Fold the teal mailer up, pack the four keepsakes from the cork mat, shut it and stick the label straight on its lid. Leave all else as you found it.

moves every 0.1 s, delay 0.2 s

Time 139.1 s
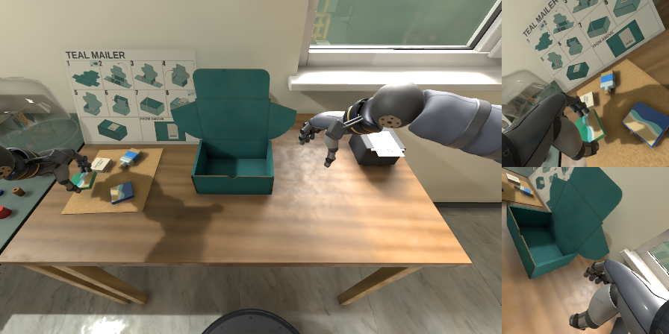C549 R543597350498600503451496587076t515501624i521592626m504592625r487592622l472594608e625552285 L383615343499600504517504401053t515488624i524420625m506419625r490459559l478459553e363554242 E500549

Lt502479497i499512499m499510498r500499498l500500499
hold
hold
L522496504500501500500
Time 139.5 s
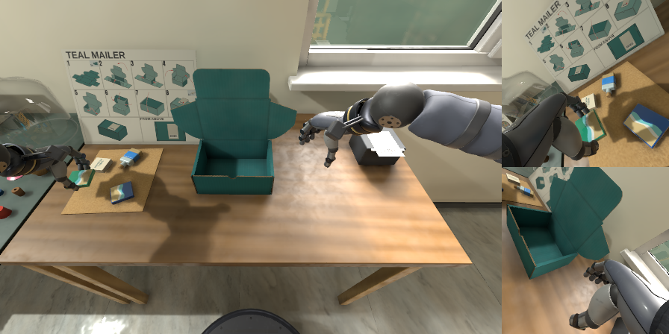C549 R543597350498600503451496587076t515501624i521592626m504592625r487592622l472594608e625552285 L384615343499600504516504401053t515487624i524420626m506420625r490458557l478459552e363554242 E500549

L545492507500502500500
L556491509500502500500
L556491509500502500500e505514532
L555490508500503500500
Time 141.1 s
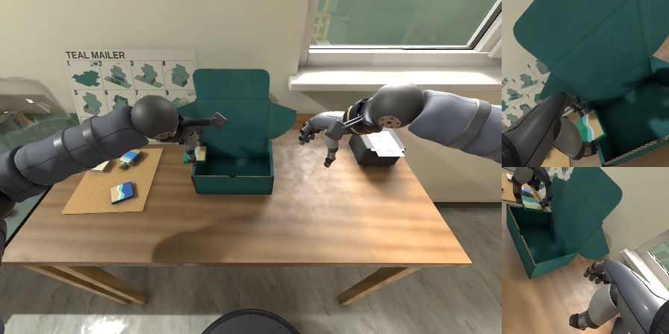C549 R543597350498600503451496587076t515501624i521592626m504592625r487592622l472594608e625552285 L473602355500600503503503400052t515487624i523420626m506420625r490458557l478459552e396573301 E500549

L554500499500503500500e546500525
L551504500e543502520
R500499500 L545509500501502499500e539505514
L532522501e527511506
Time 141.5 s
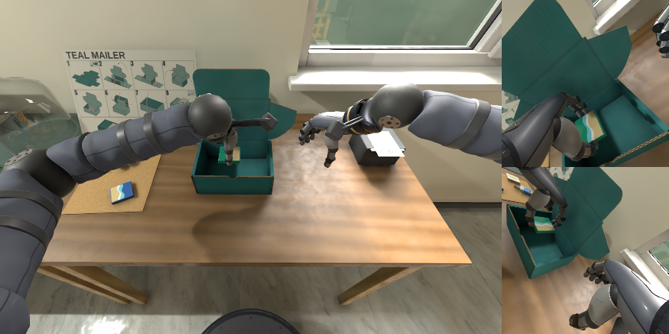C549 R543597350498600503451496587076t515501624i521592626m504592625r487592622l472594608e625552285 L496603355499600503500503400052t514488624i523420625m506420625r490457556l478458551e416573312 E500549

L519535501t503478497
L508541502
L502541501
L500531500500501500500
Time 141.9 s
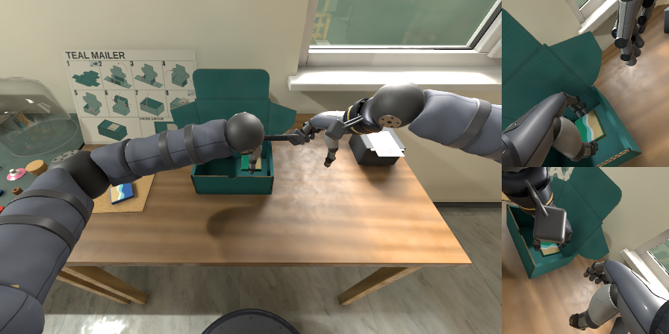C549 R543597350498600503451496587076t515501624i521592626m504592625r487592622l472594608e625552285 L503616355500600504499504400052t514488624i523420625m506420625r490457556l478458551e424580313 E500549

L499520499
L499510499
L499505500
hold
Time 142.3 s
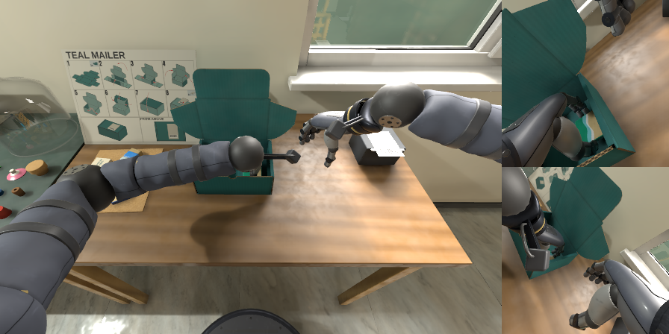C549 R543597350498600503451496587076t515501624i521592626m504592625r487592622l472594608e625552285 L503626355500600504498504400052t514487624i523420625m506420625r490457556l478458551e423585311 E500549

L500500500
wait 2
R500500500 Lt501489499i500506499m500505499
Lt500499500i500501500m500501500
Lt500501500i500498500m500498500
Lt500502500i500497500m500497500
Lt500503500i500496500m500496500
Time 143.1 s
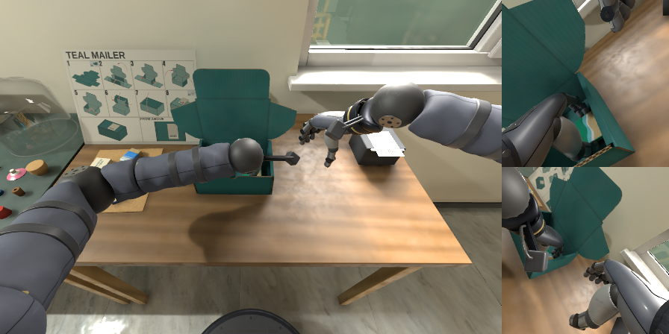C549 R543597350498600503451496587076t515501624i521592626m504592625r487592622l472594608e625552285 L503626355500600504498504400055t514490624i524419625m506419625r490457556l478458551e423585311 E500549

Lt500507500i500493500m500493500r500501502l500501501
Li500493500m500493500r500503503l501502505
Lt501504500r500502506l500501503
Lm500498500r500501504l501502505
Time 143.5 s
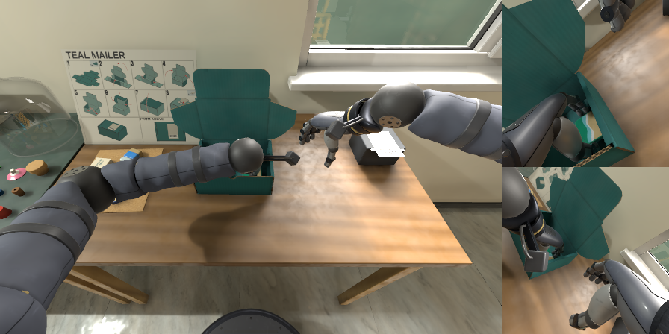C549 R543597350498600503451496587076t515501624i521592626m504592625r487592622l472594608e625552285 L503626355500600504498504400068t514495624i524412625m506412625r490458558l478459552e423585311 E500549

Ll500500503
Lr500500502
Lr500500502l500500502
L500499500r500500502
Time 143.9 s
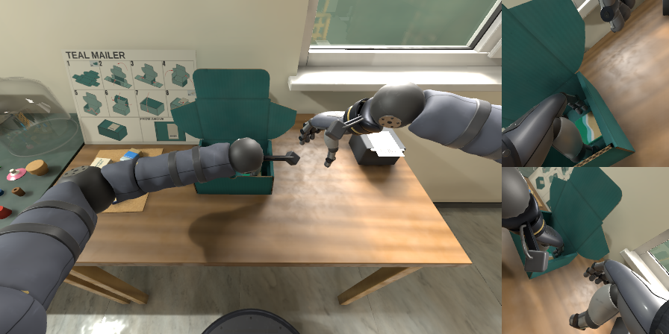C549 R543597350498600503451496587076t515501624i521592626m504592625r487592622l472594608e625552285 L503626355500600504498504400071t515497624i524410625m506410625r490459562l478460557e423585311 E500549

L500496500r500500502
L500490500r500500502l501500501e500492503
L500481499r500500502
L499470499
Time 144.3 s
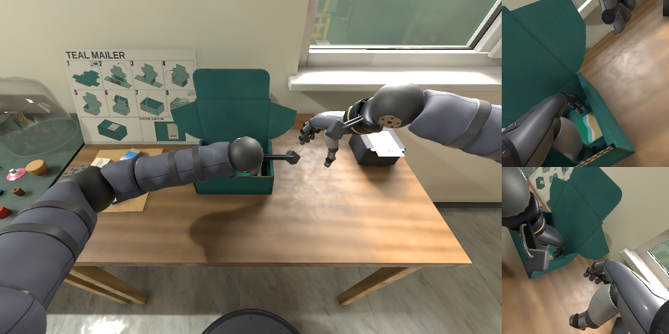C549 R543597350498600503451496587076t515501624i521592626m504592625r487592622l472594608e625552285 L503624355500600504498504400071t515497624i524410625m506410625r490460565l478460558e423584311 E500549

L499461499l500501501
L493459498500499500500
L484465498500497500500
L471476500499495500500e478487497
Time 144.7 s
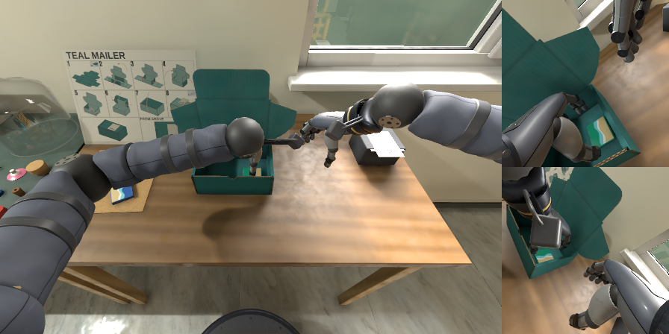C549 R543597350498600503451496587076t515501624i521592626m504592625r487592622l472594608e625552285 L502609355500600504499504400071t515497624i524410625m506410625r490460566l479461560e423578313 E500549

L459488501499494500500e469491491
L451496501500493500500e462496485
L448499500500493500500e461498481
L448500500500493501500e460499478
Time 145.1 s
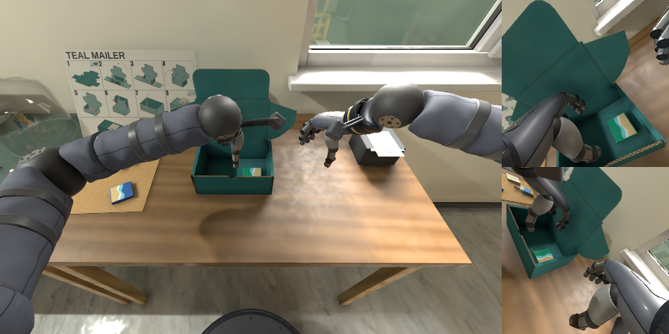C549 R543597350498600503451496587076t515501624i521592626m504592625r487592622l472594608e625552285 L486603355500600504507504400071t515497624i524410625m506410625r490460566l478461560e410574310 E500549

L448501499500493501500e463498476
L448503497499492500500e463497473
L449504494499492500500
L449505490500493500500
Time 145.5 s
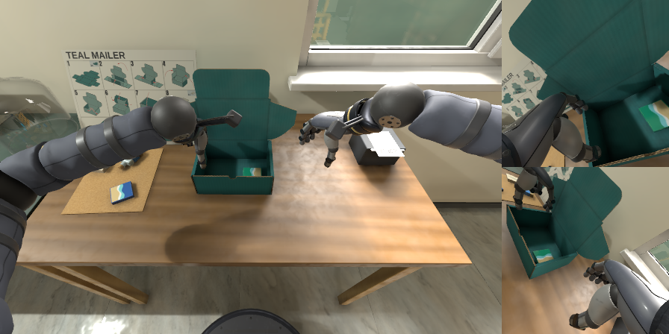C549 R543597350498600503451496587076t515501624i521592626m504592625r487592622l472594608e625552285 L463603354500600504518504402071t515497624i524410625m506410625r490460566l478461560e393573299 E500549

L450507486500493500500
L451508484500492501500
L451509484500492501500
L451509484500492500500
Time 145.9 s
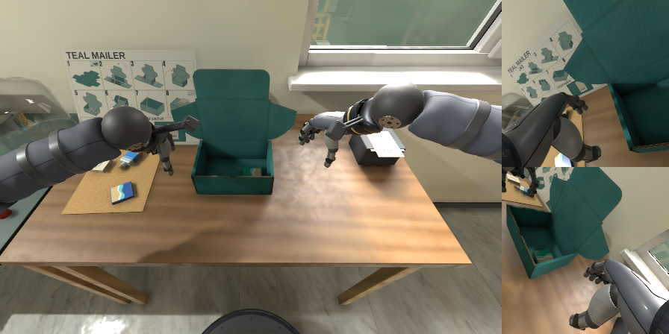C549 R543597350498600503451496587076t515501624i521592626m504592625r487592622l472594608e625553285 L441606349499600504529504404071t515497624i524410625m506410625r490460566l478461560e379572284 E500549

L451509484500493500500
L452508485500493500500
L455508486500493500500
L466506489499495500500
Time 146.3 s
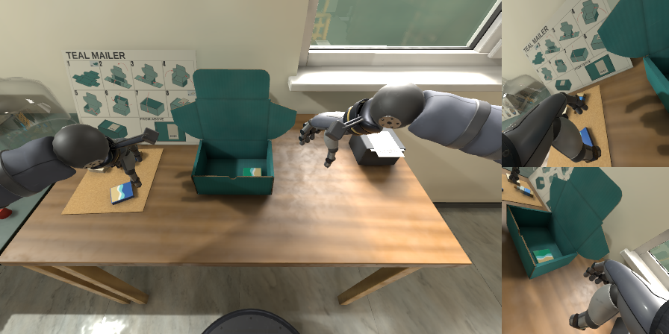C549 R543597350498600503451496587076t515501624i521592626m504592625r487592622l472594608e625553285 L420610342499600504540504408071t515497624i524410625m506410625r490460566l478461560e368567265 E500549

L480503493499497500500
L491501497
hold
hold
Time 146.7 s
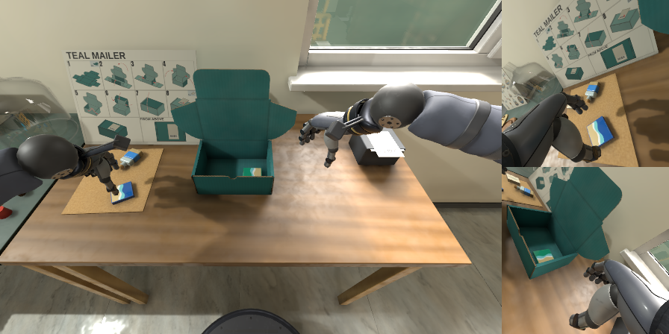C549 R543597350498600503451496587076t515501624i521592626m504592625r487592622l472594608e625553285 L410612339499600503544503410071t515497624i524410625m506410625r490460566l478461560e365563256 E500549

hold
L499514500500499500500
L498527499
L498530498500499500500
L499525499t500495500i500505500m500504500
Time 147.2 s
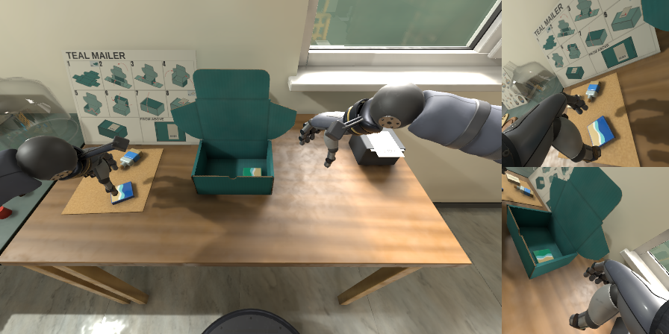C549 R543597350498600503451496587076t515501624i521592626m504592625r487592622l472594608e625553285 L409616339499600503545503411071t515497624i524410625m506410625r490460566l478461560e365564256 E500549

L500519499t500487500i500513500m500512500
L500513500i500513500m500512500e500499502
L500508500t500488500i500512500m500512500e500498502
L500505500t500498500i500501500m500501500
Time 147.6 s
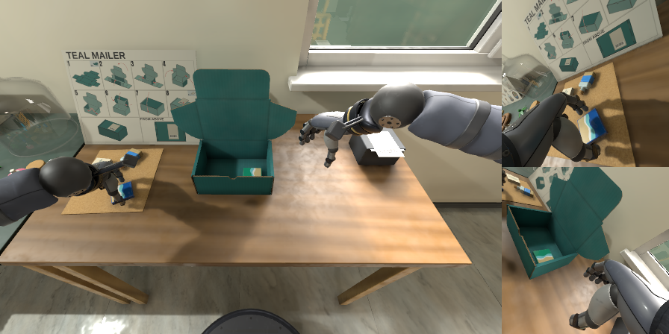C549 R543597350498600503451496587076t515501624i521592626m504592625r487592622l472594608e625552285 L409626339499600503546503411054t515488624i524419625m506419625r490460566l478461560e366565256 E500549

Lt501489499i499504500m500503499r500500498l501499498
Lt501480498i499508499m500506498r500500497
Lt502479497i499510499m500508498l501500497
Lt502478497i499512499m500510498r500500497l501500497
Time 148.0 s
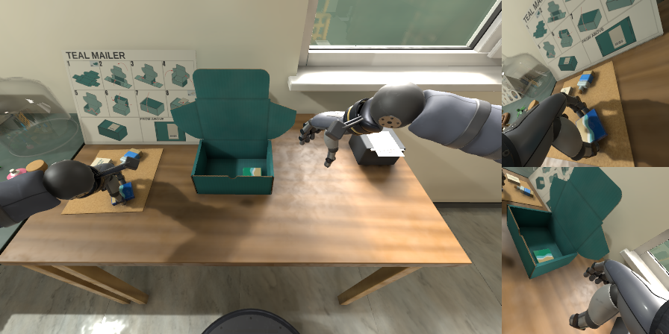C549 R543597350498600503451496587076t515501624i521592626m504592625r487592622l472594608e625552285 L409626339499600503546504411054t515488624i524419625m506419625r490460565l479461559e366565257 E500549

L500502499r500500497
L500499499r500500497l500500498
L500493500r500500497l500500498
L500484500
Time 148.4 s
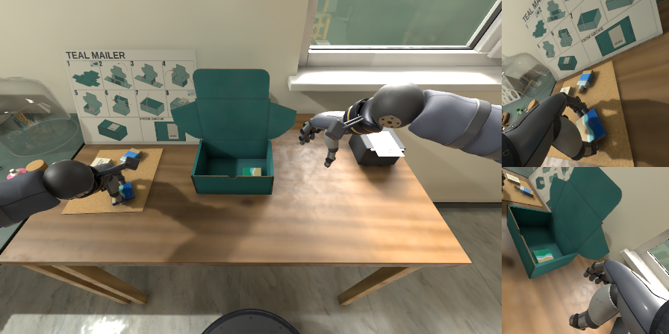C549 R543597350498600503451496587076t515501624i521592626m504592625r487592622l472594608e625552285 L409626338499600503546503411053t515488624i524420626m506420625r490460560l479461555e366565256 E500549

L500476500r500499497l500499498
L500472500
L500479500
L500490500r499499499l500499498
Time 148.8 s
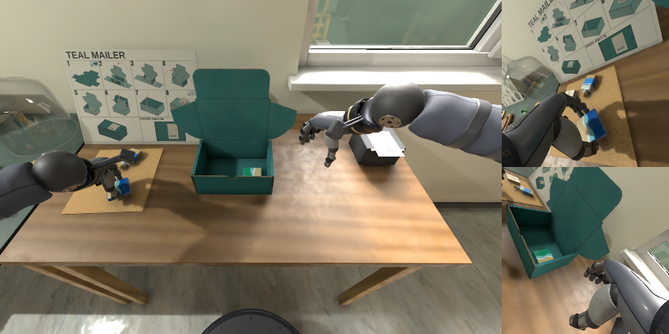C549 R543597350498600503451496587076t515501624i521592626m504592625r487592622l472594608e625552285 L409617339499600503546503411053t515488624i524420626m506420625r490459558l479460553e365563256 E500549

L500497500
hold
Lr500499499
hold
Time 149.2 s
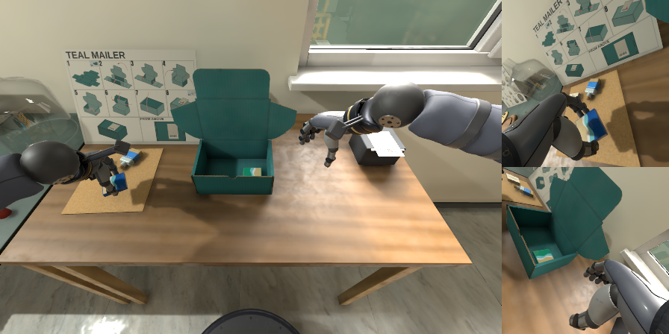C549 R543597350498600503451496587076t515501624i521592626m504592625r487592622l472594608e625552285 L409615338499600503546503411053t515488624i524420626m506420625r490458556l478459551e365562255 E500549

L503498500
L521492504500503500500
L541485507500506500500
L551481509500508500500
L552481509500508500500
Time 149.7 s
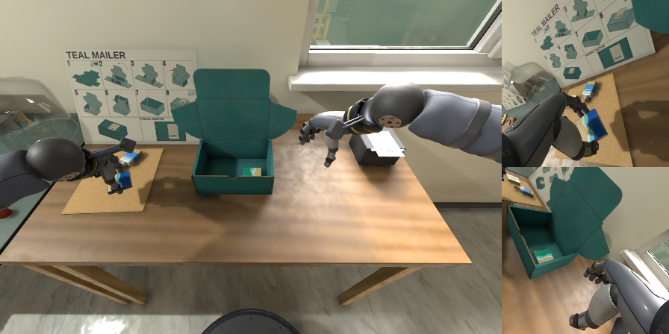C549 R543597350498600503451496587076t515501624i521592626m504592625r487592622l472594608e626552285 L418611340499600503542503409053t515488624i524420626m506420625r490458556l478459551e367565262 E500549

L551481508500508500500
L551481508500508500500e525505544
L551482509500508500500
L552484509500507500500
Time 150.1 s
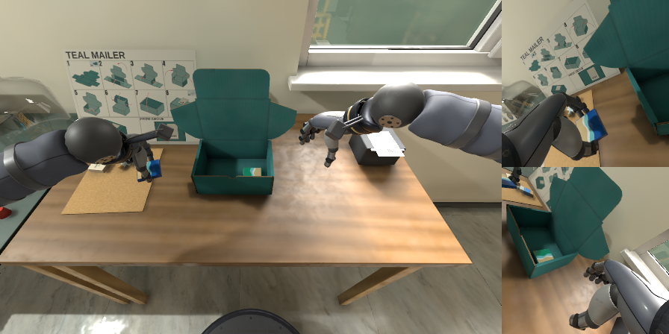C549 R543597350498600503451496587076t515501624i521592626m504592625r487592622l472594608e625552285 L440603344499600503530504405053t515488624i524420626m506420625r490458556l478459551e377570281 E500549

L552489509500508500500
L552494509500508500500
L553500508500508500500e540502533
L554504508500508500500e540502529
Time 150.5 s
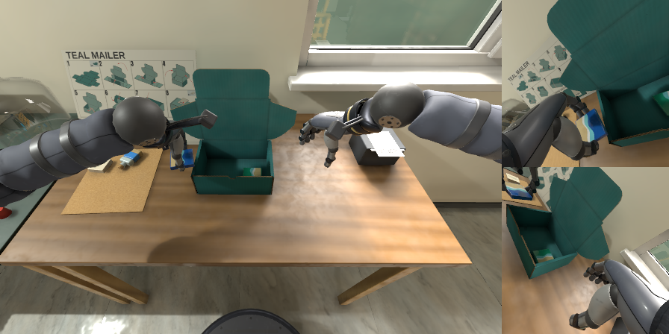C549 R543597350498600503451496587076t515501624i521592626m504592625r487592622l472594608e625552285 L462598348499600503519503402053t515488624i524420626m506420625r490458556l478459551e392572299 E500549

L554506509501508500500e540503525
L553506509501508499500e542502522
L551507509500507499500
L548511508500507499500
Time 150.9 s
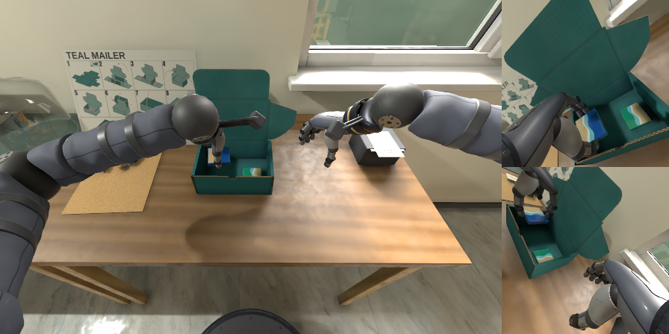C549 R543597350498600503451496587076t515501624i521592626m504592625r487592622l472594608e625552285 L489601352500600503506504400053t515488624i524420626m506420625r490458556l478459551e410572310 E500549

L537521507501506500500
L524531506501504500500
L511538504
L503539502e500517494
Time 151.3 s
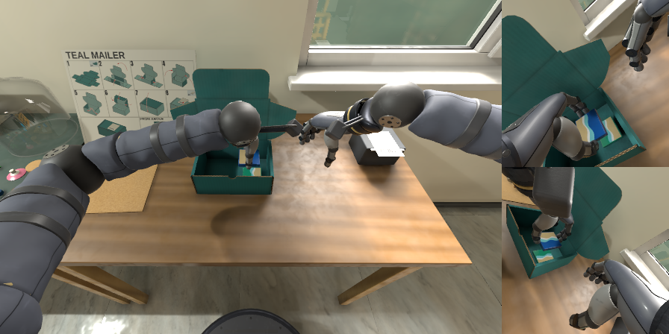C549 R543597350498600503451496587076t515501624i521592626m504592625r487592622l472594608e625552285 L502609355499600504499503400053t515488624i524420626m506420625r490458556l478459551e423577314 E500549

L500530501
L499520500
L499511499
L499504500
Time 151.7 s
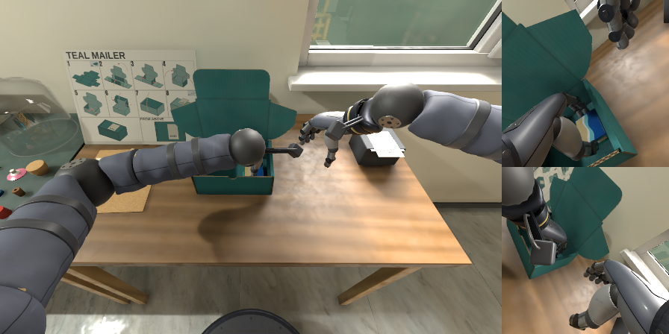C549 R543597350498600503451496587076t515501624i521592626m504592625r487592622l472594608e625552285 L503623355500600504499504400053t515488624i524420626m506420625r490458556l478459551e424583312 E500549

L500501500
hold
hold
hold
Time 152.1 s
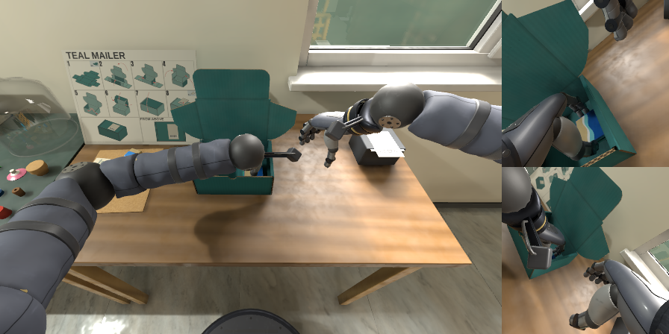C549 R543597350498600503451496587076t515501624i521592626m504592625r487592622l472594608e625552285 L503624356500600504499504400053t515488624i524420626m506420625r490458556l478459551e424583312 E500549

Lt501489499i500506499m500505499
Lt499500500i500501500m500501500
Lt500501500i500498500m500498500
Lt500502500i500497500m500497500
Lt500503500i500496500m500496500
Lt500507500i500493500m500493500r500501502l500501501
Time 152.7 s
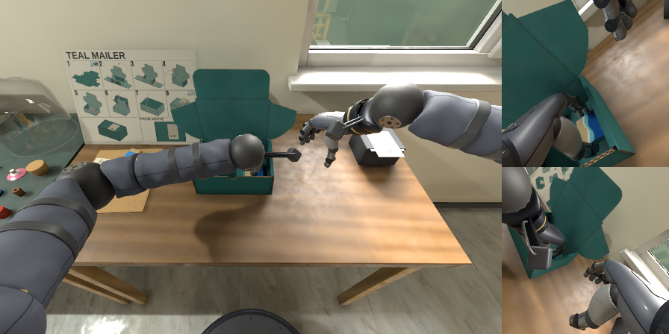C549 R543597350498600503451496587076t515501624i521592626m504592625r487592622l472594608e625552285 L503624356500600504499504400057t515490624i524418626m506418625r490458556l478459551e424583312 E500549

Lt500505500r500503503l501503503
Lr500501506l501502505
Lr500501504
Lr500500503
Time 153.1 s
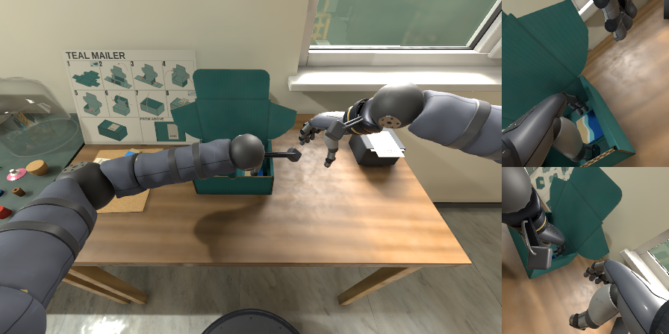C549 R543597350498600503451496587076t515501624i521592626m504592625r487592622l472594608e625552285 L503624356500600504499504400069t515495624i524411626m506411625r490460559l479461554e424583312 E500549

Lr500500502l500500502
Lr500500502
L499498500r500500502l500500502
L499494500r500500502
L500486499r500500502l500500502
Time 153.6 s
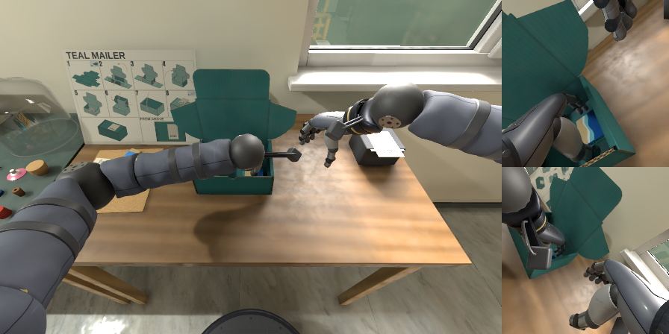C549 R543597350498600503451496587076t515501624i521592626m504592625r487592622l472594608e625552285 L503624355500600504499504400069t515496624i524411626m506411625r490460564l479461557e424583312 E500549

L500475499r500500502
L498465499
L493460498e495478506
L481465499t500497500i500501500m500501500
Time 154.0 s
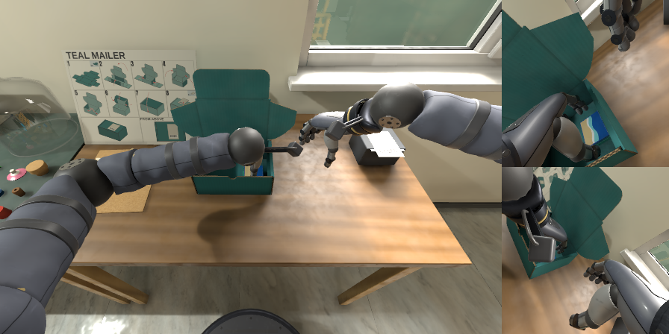C549 R543597350498600503451496587076t515501624i521592626m504592625r487592622l472594608e625552285 L503616355500600504499504400069t515496624i524411626m506411625r490460566l478461559e424579313 E500549

L466477500499501500500t501490500i500504500m500505500r500500498l501500499
L455489500t500496500i500501500m500502500r500500499l501500500
L447496500500501500500t500501500i500501500r500500501
L444499501500502500500r500500501l500500501e451495473
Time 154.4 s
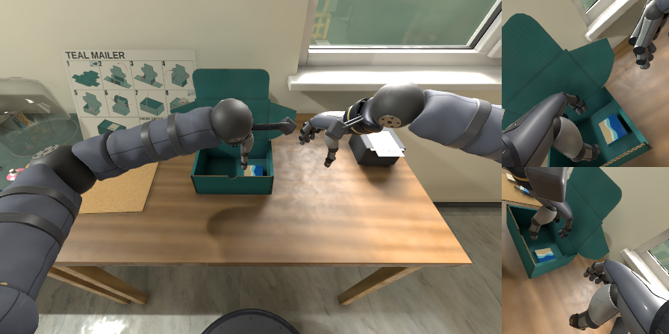C549 R543597350498600503451496587076t515501624i521592626m504592625r487592622l472594608e625552285 L492603355500600504498504400062t515490624i524413626m506414625r490460565l479461559e412573311 E500549

L444500501m500499500
L444501501500501500500
L444503502500501500500t500501500
L444504504500502500500
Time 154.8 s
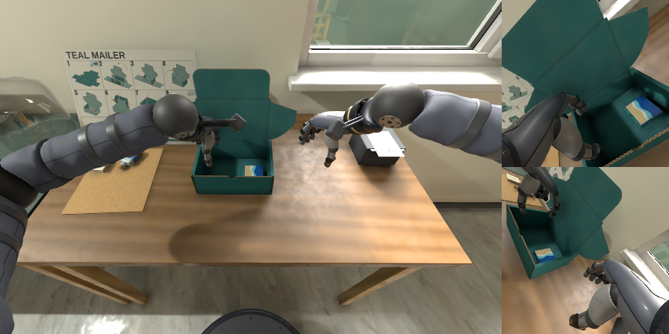C549 R543597350498600503451496587076t515501624i521592626m504592625r487592622l472594608e625552285 L469602355500600504496504400065t515493624i524413626m506413625r490460566l479461560e391572297 E500549

L445506506
L445506507500501500500e472490464
L445506507500501500500e476488466
L444506507500501500500
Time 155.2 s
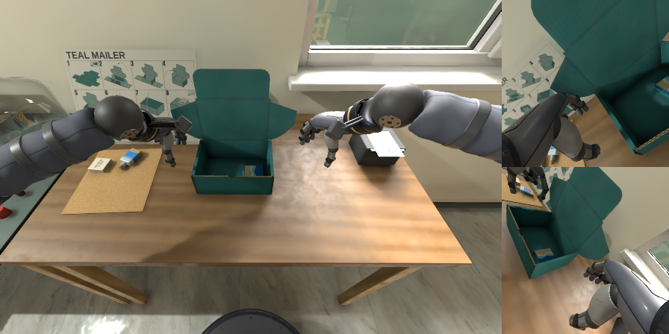C549 R543597350498600503451496587076t515501624i521592626m504592625r487592622l472594608e625552285 L442605358500600504493504400065t515494624i524413626m506413625r490460566l479461560e377569281 E500549

L444506507500502500500
L445506507
L445506506500501500500
L445506506500501500500
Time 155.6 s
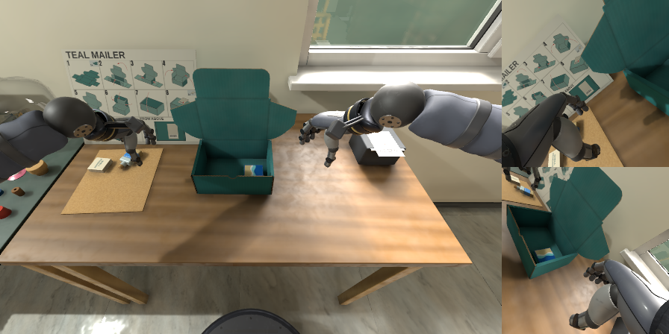C549 R543597350498600503451496587076t515501624i521592626m504592625r487592622l472594608e625552285 L417607361501600504491504400065t515494624i524413626m506413625r490460566l479461560e369565268 E500549

L445506507500501500500
L446506507500501500500
L450506506500502500500
L461505504
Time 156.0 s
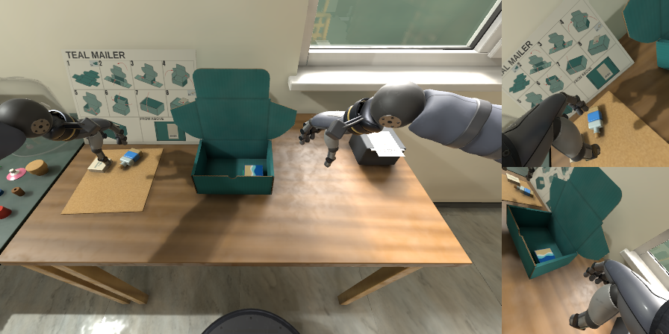C549 R543597350498600503451496587076t515501624i521592626m504592625r487592622l472594608e625552285 L393610364501600503489503401065t515494624i524413626m506413625r490460566l479461560e367563261 E500549

L478503502
L491501501
hold
hold
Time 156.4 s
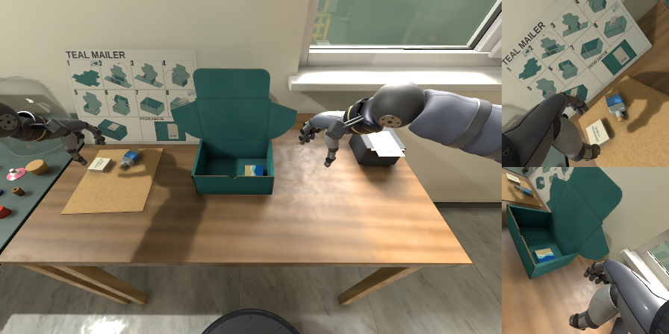C549 R543597350498600503451496587076t515501624i521592626m504592625r487592622l472594608e625552285 L382612365501600503488503401065t515494624i524413626m506413625r490460566l479461560e367563261 E500549

hold
hold
L499513500500501501500
L498526499
L498530499500501500500e501504502
